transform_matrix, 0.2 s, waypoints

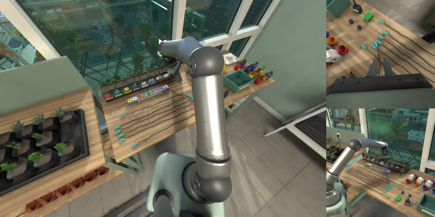R 586 167 162, -7 -48 -87, -99 15 0, 17. Base. Head 11 56. Camera 2 164 668, 55 11 -83, 20 -98 0
matrix: -0.136 -0.988 -0.073 0.586 -0.862 0.154 -0.483 0.167 0.488 -0.003 -0.873 0.162; gripper: 0.017
base: 0.000 0.000 0.000
head: 0.200 0.977

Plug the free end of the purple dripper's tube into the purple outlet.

matrix: -0.024 -1.000 -0.012 0.590 -0.761 0.026 -0.648 0.116 0.648 -0.006 -0.762 0.127
head: 0.203 0.976
